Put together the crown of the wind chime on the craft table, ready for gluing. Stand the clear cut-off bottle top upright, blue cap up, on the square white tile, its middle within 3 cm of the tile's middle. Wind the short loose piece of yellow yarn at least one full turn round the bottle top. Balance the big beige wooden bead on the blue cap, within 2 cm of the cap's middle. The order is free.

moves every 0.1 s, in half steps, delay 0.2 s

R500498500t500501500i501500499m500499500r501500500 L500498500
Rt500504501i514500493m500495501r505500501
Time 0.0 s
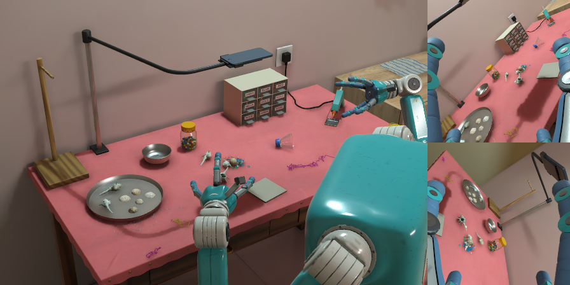C530 R609706671404507474473478594126t500427623i572500623m500572623r428500623e669757639 L508704551512507599598485490126t500573623i573500623m500427623r427500623e512763462

Rt500521505i519500489m500479505r521500505
Rt500524505i519500488m500479505r521500505
Rt500521503i514500489m500479503r521500503
Rt500514500i510500491m500483501r521500501
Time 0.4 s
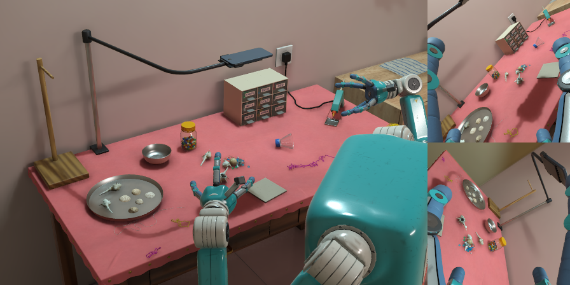C530 R608706671404507474473478594109t500439626i586500616m500562626r438500626e669757639 L508704551512507599598485490126t500573623i573500623m500427623r427500623e512763462

Rt500510499m500487499r521500499
Rt500509498m500490499r521500498
Rt500509497i502500498m500492498r521500496
Rt500509497m500493498r520500495
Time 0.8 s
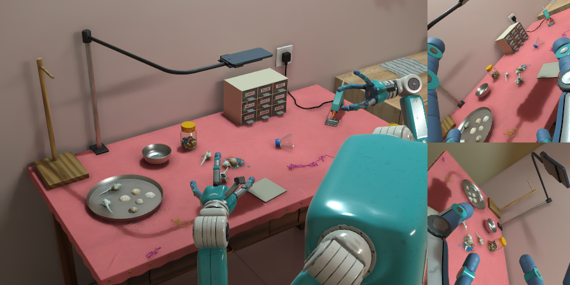C530 R608706671404507474473478594070t500459627i596500608m500542628r463500628e669757639 L508704551512507599598485490126t500573623i573500623m500427623r427500623e512763462

Rt500507497m500494497r519500493
Rm500494497r519500492
Rr518500490
Rr517500489
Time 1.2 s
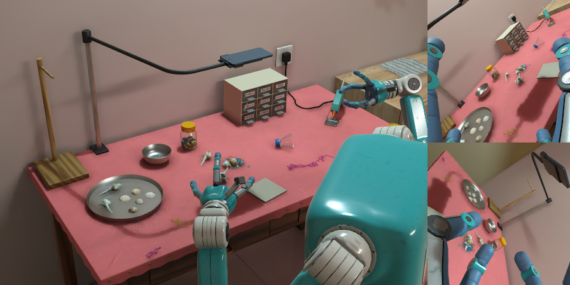C530 R608706671404507474473478594051t500469624i596500608m500533625r486500622e669757639 L508704551512507599598485490126t500573623i573500623m500427623r427500623e512763462

Rr515500488
Rr514500487
R501496498r513500486
Rr510500487
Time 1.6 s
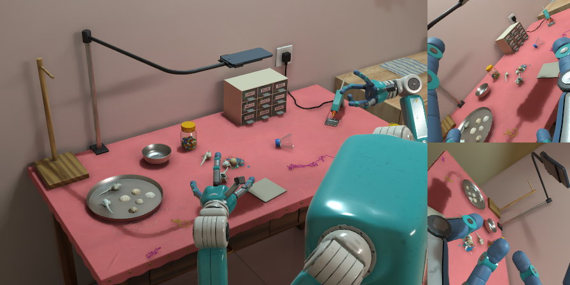C530 R608706671404507474473478594047t500470623i596500608m500530623r506500609e669757639 L508704551512507599598485490126t500573623i573500623m500427623r427500623e512763462

R503496500r507500489
Rr503500491
Rr502500493
R497500500501500498500r501500493
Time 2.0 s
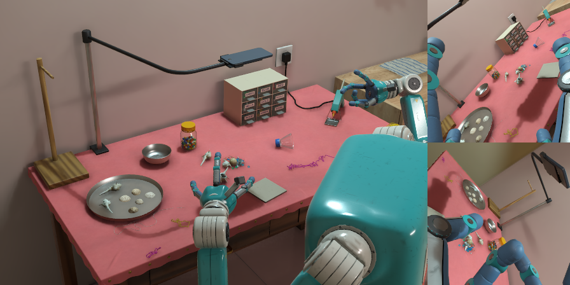C530 R609705671404507474473478594047t500470623i596500608m500530623r517500595e669756639 L508704551512507599598485490126t500573623i573500623m500427623r427500623e512763462

R491508508501504490500r500500493
R480518517501508483500r500500494
R472526524504510474500r499500494
R465530528503512469500r499500494
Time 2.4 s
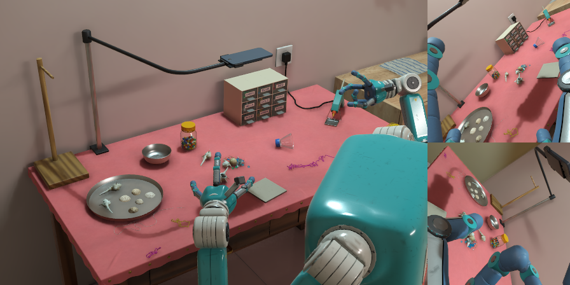C530 R607707672404512476474479594047t500470623i596500608m500530623r518500586e669756640 L508704551512507599598485490126t500573623i573500623m500427623r427500623e512763462

R464532530501514467500
R464534530504514467500
R464534530504514467500
R463534532503514466500
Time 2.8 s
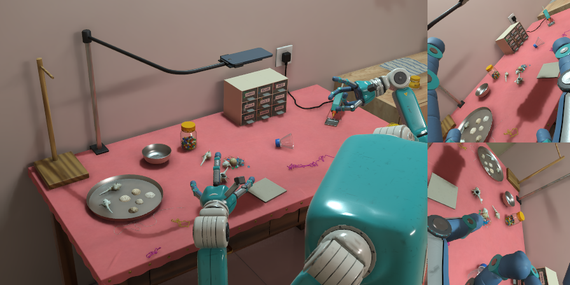C530 R600715679407534485478483596047t500470623i596500608m500530623r518500580e672750643 L508704551512507599598485490126t500573623i573500623m500427623r427500623e512763462

R461534530503514466500
R461534530504514467500
R464534530504512467500
R464532530503512469500
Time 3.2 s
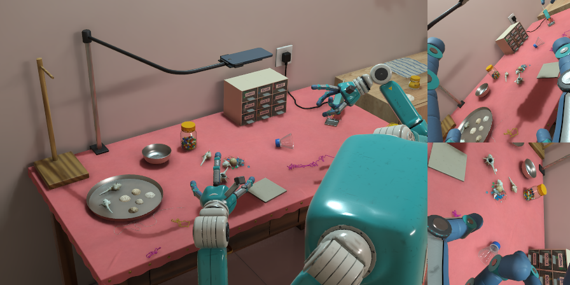C530 R591724686418558495484485598047t500470623i596500608m500530623r517500579e673741649 L508704551512507599598485490126t500573623i573500623m500427623r427500623e512763462

R463534532503514469500
R461534530504514467500
R461534530503514466500
R461534530501514467500
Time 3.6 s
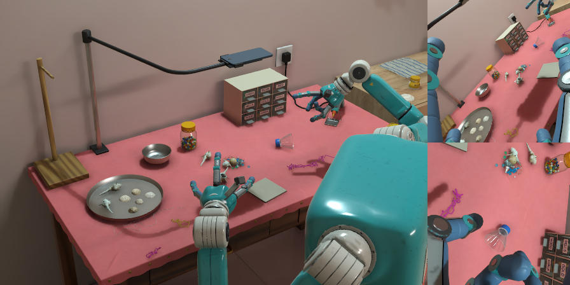C530 R584732693435576504490486599047t500470623i596500608m500530623r517500579e671731657 L508704551511507599598485490126t500573623i573500623m500427623r427500623e512763462

R461534530503512469500
R461534530504512467500
R463532529503512469500
R464532527503512471500e437434531
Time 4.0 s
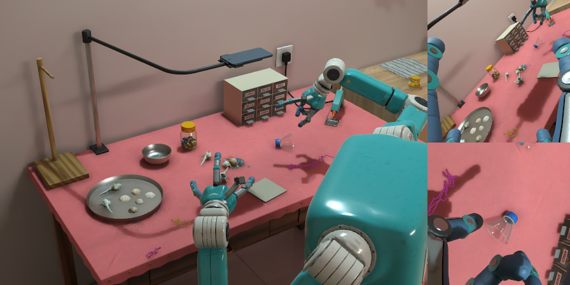C530 R575741700458590511496486599047t500470623i596500608m500530623r517500579e663717667 L508704551511507599598485490126t500573623i573500623m500427623r427500623e512763462

R470530527505512473500e436468527
R474528525504512474500e432492524
R474528525501512474500e428510523 Le500502500
R470532527502512473500
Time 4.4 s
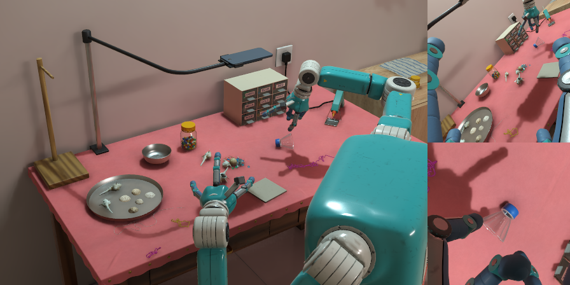C530 R568748706480597517502483599047t500470623i596500608m500530623r517500579e649703674 L508704551511507599598485490126t500573623i573500623m500427623r427500623e511763462

R467532527503510471500
R468530523502508473500
R476520516501506480500
R488508508502504491500
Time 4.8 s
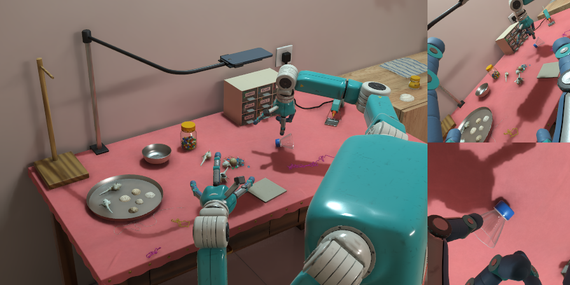C530 R562755712502598519506481598047t500470623i596500608m500530623r517500579e632709678 L508704551511507599598485490126t500573623i573500623m500427623r427500623e511763462

hold
hold
R501498498500500500500
hold
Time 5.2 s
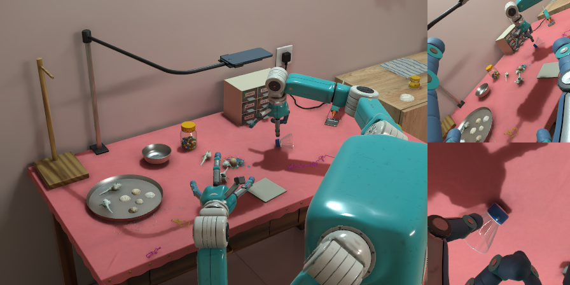C530 R560757714509598520507480598047t500470623i596500608m500530623r517500579e623713679 L508704551512507599598485490126t500573623i573500623m500427623r427500623e511763462

R503504500
R505528504
R506548508
R507554511500502500500
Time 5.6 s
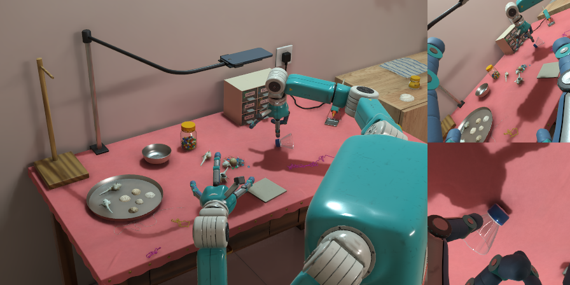C530 R560759714509598520507480598047t500470623i596500608m500530623r517500579e623713679 L508704551512507599598485490126t500573623i573500623m500427623r427500623e511763462

R506548508
R505536507
R503524505
R503510503
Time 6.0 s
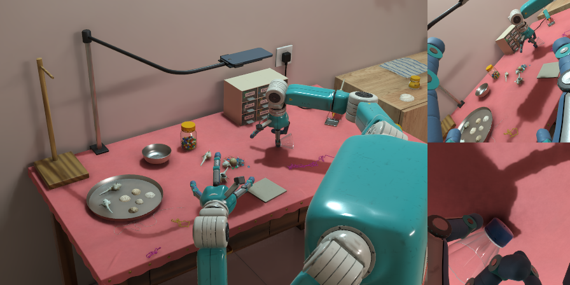C530 R561770716510598519508480598047t500470623i596500608m500530623r517500579e623717678 L508704551512507599598485490126t500573623i573500623m500427623r427500623e511763462

hold
hold
hold
Rt500512500m500489500
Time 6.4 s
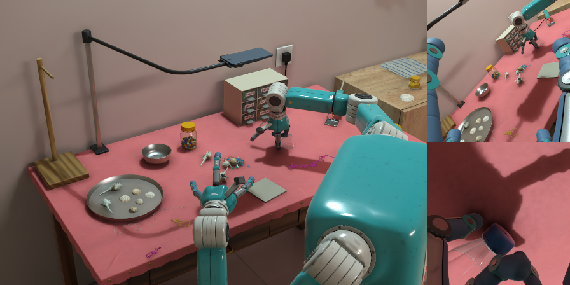C530 R561773717510598519508480598047t500470623i596500608m500530623r517500579e623719678 L508704551512507599598485490126t500573623i573500623m500427623r427500623e511763462

hold
Rm500490500
hold
Rt500502500m500495499
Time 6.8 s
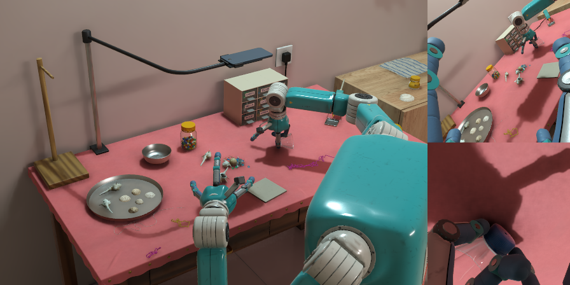C530 R561773717510598519508480598029t500480623i596500608m500522624r517500579e623719678 L508704551512507599598485490126t500573623i573500623m500427623r427500623e511763462

Rt500504499m500492498
Rt500505498m500489497
Rt500506497m500488496
Rt500507496m500487494
